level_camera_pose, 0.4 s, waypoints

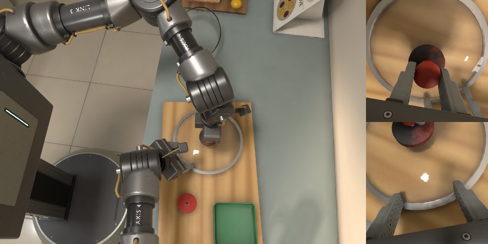R -10 872 236, 48 81 34, 58 0 -82, 72. L 69 822 292, 0 100 0, -5 0 -100, 32. Base. Camera 909, -1 93 37, 100 1 0
R497718309548581534558500418072 L517706323500600500495500400032 B500500500

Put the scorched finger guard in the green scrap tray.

R497720309547582533558500418078 L518705323500600500495500400018
